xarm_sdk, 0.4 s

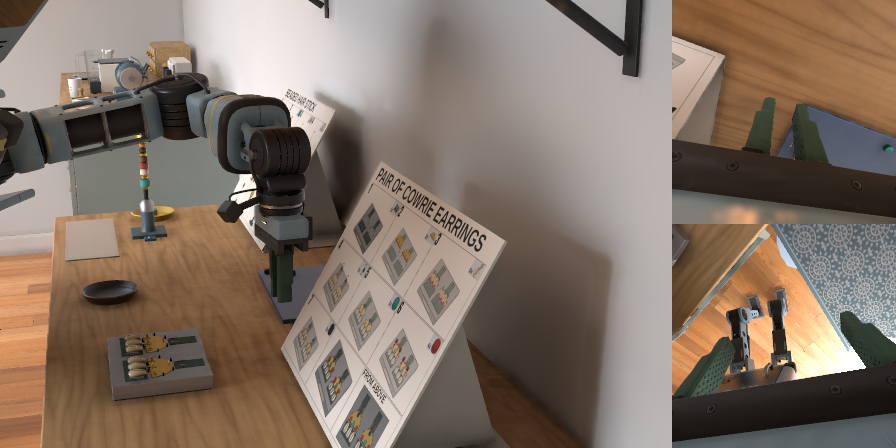R 290 -198 252, 0 0 -100, 0 -100 0, 110. L 558 249 64, -2 -2 -100, -59 81 -1, 20. Base. Camera 982 -1059 530, -24 94 -26, 97 25 -2
right.set_servo_cartesian([289.5, -198.0, 252.1, -180.0, 0.0, 0.0])
right.set_gripper_position(850)
left.set_servo_cartesian([557.6, 248.7, 64.4, -179.7, -1.5, -144.0])
left.set_gripper_position(153)
base.move(0.0, 0.0, 0.0)

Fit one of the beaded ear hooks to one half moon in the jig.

right.set_servo_cartesian([289.5, -198.3, 251.9, -180.0, 0.0, 0.0])
left.set_servo_cartesian([604.6, 329.0, 45.4, -179.7, -0.2, -141.5])
